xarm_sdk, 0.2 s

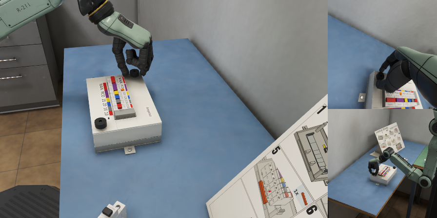R 350 -370 82, 0 0 -100, 39 -92 0, 16, tips 17 31 149, 24 78 150, 8 54 83, -13 51 74. Base. Camera -196 -732 451, 71 35 -61, 46 -89 3
arm.set_servo_cartesian([350.1, -369.8, 81.7, 179.8, 0.0, 23.1])
arm.set_gripper_position(121)
arm.move_thumb(17.0, 30.7, 148.9)
arm.move_index(24.2, 78.0, 150.3)
arm.move_middle(8.2, 54.3, 83.0)
arm.move_ring(-13.4, 51.0, 74.0)
base.move(0.0, 0.0, 0.0)

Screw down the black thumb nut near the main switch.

arm.set_servo_cartesian([349.9, -370.0, 81.6, 179.9, 0.0, 23.1])
arm.set_gripper_position(51)
arm.move_thumb(1.0, 38.6, 148.9)
arm.move_index(38.2, 71.0, 150.3)
arm.move_middle(8.2, 54.2, 83.1)
arm.move_ring(-13.3, 50.9, 73.2)
